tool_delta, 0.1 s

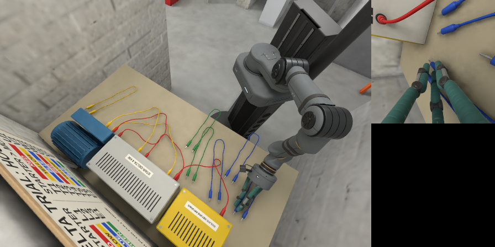R 257 811 0, -48 57 -67, -54 40 74, 16. Base. Camera 831, 2 90 45, 100 -3 0

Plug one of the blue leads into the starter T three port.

R500502501500500500484 B500500500
